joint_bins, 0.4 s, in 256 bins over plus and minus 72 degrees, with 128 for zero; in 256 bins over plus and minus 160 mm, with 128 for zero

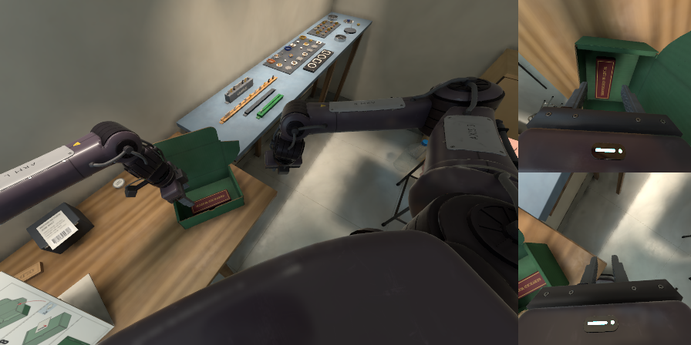R joints 82 59 -101 115 -70 -30 -15, 467 -265 127, 32 -12 -94, -38 -93 0, 26. L joints 81 30 -95 90 -69 -2 60, 496 60 124, 1 -22 -98, 100 2 0, 62. Torso joints 796. Base. Camera 122 -31 696, 52 -23 -82, -41 -91 0

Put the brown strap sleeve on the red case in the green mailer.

128 128 128 128 128 128 128 60 131 150 125 136 126 129 117 145 128 128 128 128
